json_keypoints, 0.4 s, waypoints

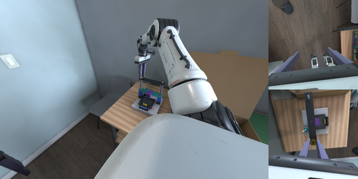R 396 -695 261, 0 0 -100, 22 97 0, 28. L 479 95 192, 0 0 -100, 0 -100 0, 128. Base. Head -60 34. Camera 114 -77 591, 41 -72 -57, -87 -50 0
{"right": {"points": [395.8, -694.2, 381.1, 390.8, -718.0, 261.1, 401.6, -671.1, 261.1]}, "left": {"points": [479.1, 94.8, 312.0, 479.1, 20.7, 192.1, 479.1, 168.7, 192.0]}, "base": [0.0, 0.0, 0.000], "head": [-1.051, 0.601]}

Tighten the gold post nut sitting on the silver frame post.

{"right": {"points": [395.4, -693.8, 381.5, 389.1, -722.5, 261.6, 402.4, -665.9, 261.5]}, "left": {"points": [479.5, 94.8, 311.8, 479.5, 20.7, 191.8, 479.5, 168.7, 191.8]}, "base": [0.2, -0.4, 0.000], "head": [-1.049, 0.601]}
